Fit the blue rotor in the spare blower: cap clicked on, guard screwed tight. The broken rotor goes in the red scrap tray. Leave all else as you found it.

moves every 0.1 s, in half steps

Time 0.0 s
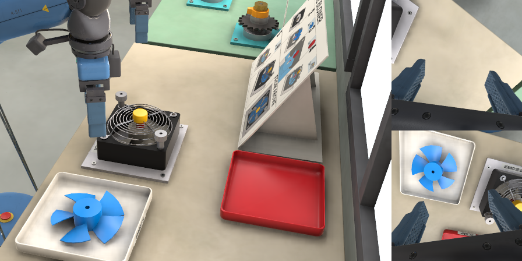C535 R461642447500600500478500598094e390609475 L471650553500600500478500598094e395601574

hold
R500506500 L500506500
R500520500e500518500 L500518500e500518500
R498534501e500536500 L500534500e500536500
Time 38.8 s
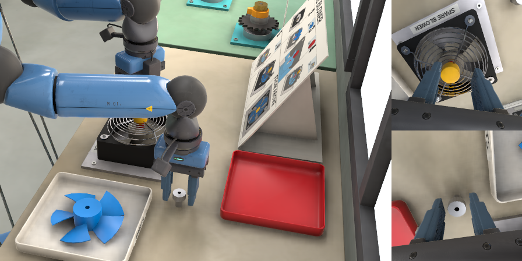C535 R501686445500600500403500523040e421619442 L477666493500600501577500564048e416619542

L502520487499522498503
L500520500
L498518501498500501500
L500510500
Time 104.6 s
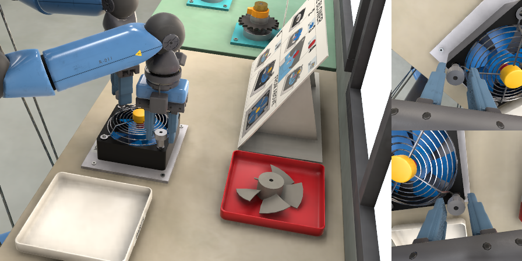C535 R490670473500600500600500497035e416621445 L466670508500600500554500416035e401621554

R500500500500384500500 L500500500500386500500
R500500500500384500500 L498500501500384500500
R500500500500384500500 L498500501500384500500
R500500500500384500500 L500500500500384500500
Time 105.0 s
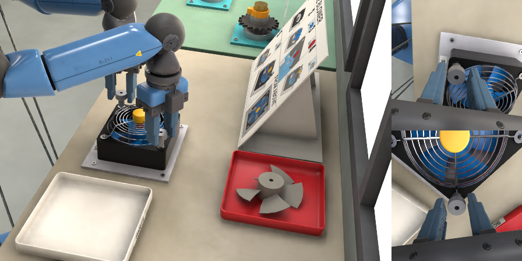C535 R490670473500600500565500576035e416621445 L466670509500600500599500490035e400621554

R500500500500384500500 L500498500500384500500
R500500500500384500500 L500498500500386500500
R500500500500386500500 L500500500500386500500
R500500500500386500500 L500500500500384500500
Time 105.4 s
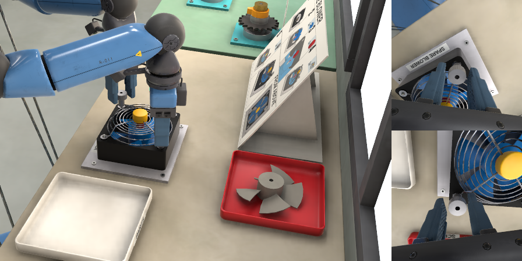C535 R490670473500600500482500598035e416621445 L466670509500600500570500571035e400621554

R500498500500384500500 L500500500500384500500
R500498500500384500500 L500500500500384500500
R500500500499384498500 L500500500500384500500
R500500500499384498500 L500498500498384501500
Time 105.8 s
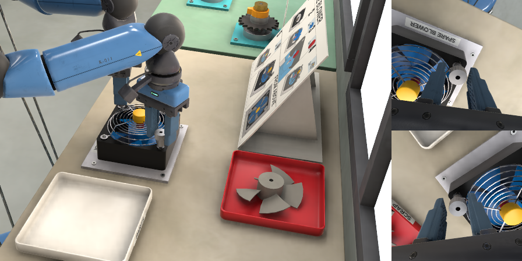C535 R490670473501600500411500547035e416621445 L466670509500600500488500599035e401621554

R497500499500384500500 L500498500498384501500
R500500500500384500500 L500500500500384500500
R500500500500384500500 L500500500500384500500
R500498500500384500500 L500500500500386500500
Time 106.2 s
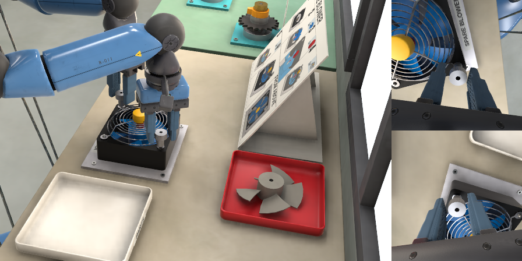C535 R490670473500600500408500460035e415621445 L466670509500600500415500553035e401621554

R500500500499392498465 L500500500500392500465
R500500500499434498500 L500500500500434500500
L498498501499478498500
R500498500500498500500
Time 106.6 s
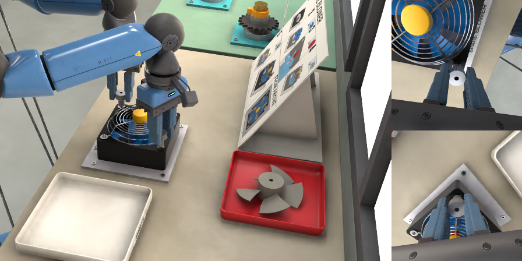C535 R490670473501600500432501427025e415621445 L465670509500600500401500514025e400621554

hold
hold
R497500499500508500500 L502500499502508499500
R497500499500550500500 L502500499502550499500
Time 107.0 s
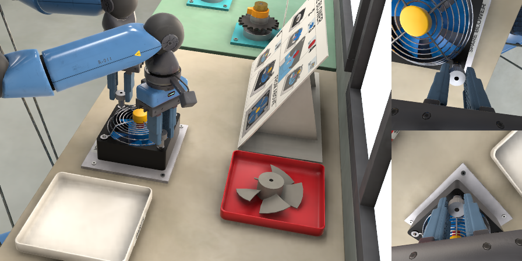C535 R490670473501600500426501433024e415621444 L465670509500600500402500522025e400621554

R499500498501594502500 L502500499500596500500
R500500500501612502500 L502498499500614500500
R500500500500616500500 L502498499500616500500
R500500500500616500500 L502498499500618500500
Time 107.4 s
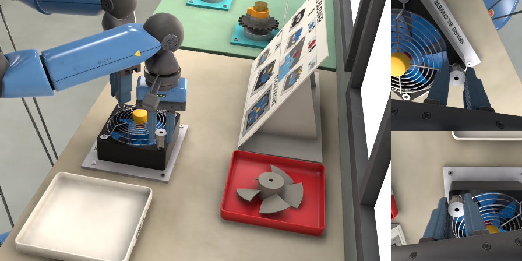C535 R490670473501600500401501512024e415621445 L465670509500600500453500588025e400621554

R500500500501616502500 L503498498500618500500
R500498500501616502500 L503498498500616500500
R502498499502616499500 L503498498500616500500
R503498501502616499500 L503498498500618500500
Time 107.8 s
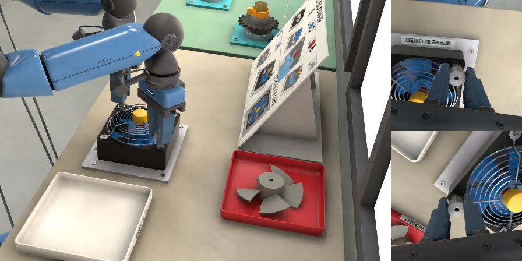C535 R490670473500600500447500585024e415621444 L465670509500600500539500592025e400621554

R502498499500616500500 L503498498500618500500
R503498498502616499500 L502498496500616500500
R503498498502616499500 L502498496500616500500
R503498498500616500500 L502498496500618500500
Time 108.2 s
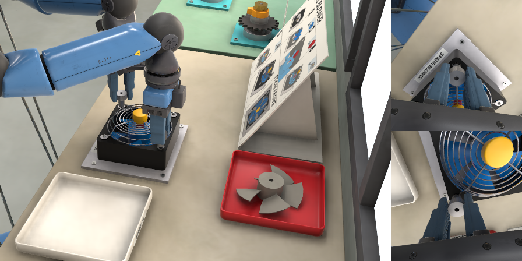C535 R490670473500600500522500597024e415621445 L465670509500600500593500537025e400621554

R503498498502616499500 L502498496500618500500
R502498496502616499500 L502498496500616500500
R502498496500616500500 L502498496500618500500
R502498496500616500500 L501498497500618500500
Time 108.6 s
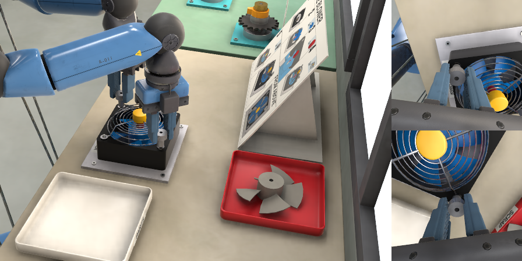C535 R490670473500600500590500544024e416621445 L466670509500600500587500451025e400621554

R501498495500618500500 L500498496500618500500
R501498495500616500500 L500498496500616500500
R501498495500616500500 L501498497500616500500
R500498496500616500500 L501498497500616500500
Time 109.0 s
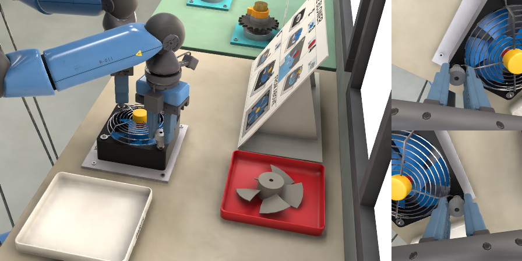C535 R490670473500600500590500457024e416621445 L466670509500600500515500401025e400621554

R500498496500608500500 L501498497500608500500
R500498496500566500500 L501498497500566500500
R500498496500522500500 L499498498500522500500
R498498497500504500500
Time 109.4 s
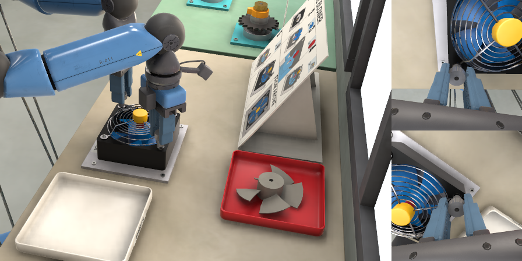C535 R490670473500600500557500418024e416621445 L466670509500600500464500407025e400621554

hold
hold
R498498497500500500511 L499498498500500500510
hold
hold
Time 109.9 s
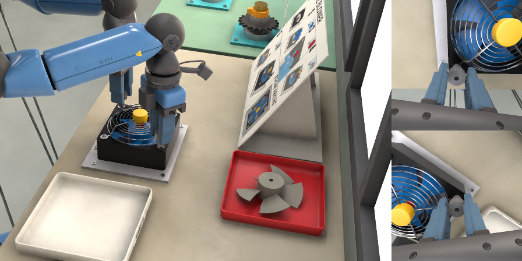C535 R490670473500600500556500417028e415621445 L466670509500600500464500407034e400621554

hold
hold
L500500500
R500500500500490500500 L501500502500492500500
